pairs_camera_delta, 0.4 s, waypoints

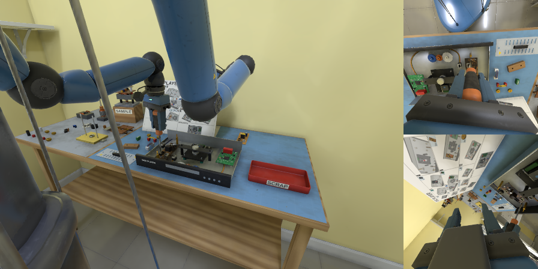R 5 -173 820, -68 35 64, 11 92 -39, 50. L -166 -34 709, -1 90 43, -82 -25 51, 30. Base. Camera 436, 1 -90 -43

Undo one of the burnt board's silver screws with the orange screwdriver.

R: position x=+0 y=+0 z=+1 | L: position x=-1 y=+4 z=+2 rotation rx=+0.6 ry=-46.7 rz=-22.4 grip=-29 | base forward=+0 left=+0 turn_left=+0.0
